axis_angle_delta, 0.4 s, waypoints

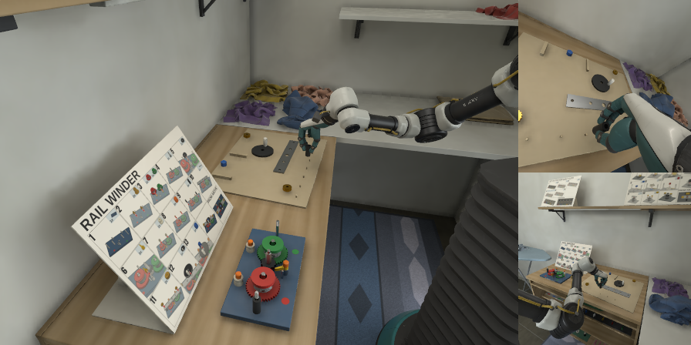R 440 -527 96, 0 0 -100, 50 -87 0, 9, tips 16 34 124, 23 59 125, 6 58 125, -10 40 61, -21 40 55. Base. Camera 830 422 642, -18 -82 -54, -98 21 0

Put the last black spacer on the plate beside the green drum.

position: 0.0 0.0 3.2; rotation: 0.54 0.80 0.25 0.2; gripper: 0.0; thumb: 0.0 1.1 -0.3; index: -0.1 -0.5 -0.1; middle: 0.0 -0.4 -0.2; ring: 0.0 0.1 -0.4; little: 0.0 0.1 -0.3
base: 0.0 0.0 0.0
